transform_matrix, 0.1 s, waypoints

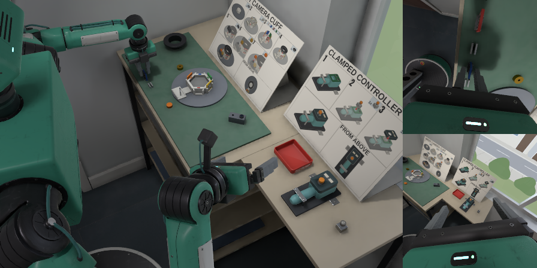R 498 -174 1315, 70 54 -48, 72 -56 42, 110. L 364 653 905, 0 0 -100, 98 21 0, 21. Base. Camera 310 -667 2023, 13 64 -76, 97 -25 -4
right matrix: 0.040 0.715 0.698 0.498 0.633 -0.559 0.536 -0.174 0.773 0.420 -0.475 1.315; gripper: 0.110
left matrix: -0.211 0.977 0.003 0.364 0.977 0.211 -0.001 0.653 -0.001 0.003 -1.000 0.905; gripper: 0.021
base: 0.000 0.000 0.000

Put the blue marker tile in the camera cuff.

right matrix: 0.040 0.715 0.698 0.498 0.632 -0.559 0.537 -0.174 0.774 0.420 -0.474 1.315
left matrix: -0.204 0.979 -0.001 0.364 0.979 0.204 0.000 0.653 0.000 -0.001 -1.000 0.905; gripper: 0.000
base: 0.000 0.000 -0.001
